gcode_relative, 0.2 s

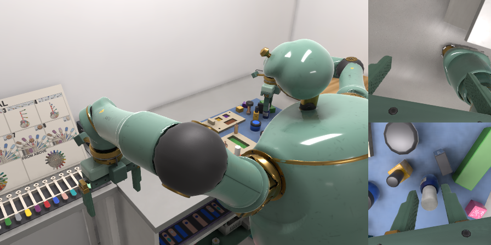R 524 -451 63, 0 0 -100, 30 -95 0, 36. L 328 437 217, 0 0 -100, 0 -100 0, 110. Base. Camera -184 672 745, 64 -56 -52, -66 -75 0

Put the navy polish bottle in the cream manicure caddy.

T1 G91 G1 X-0.9 Y0.3 Z-0.7 A0.0 B0.0 C0.0 S0.0
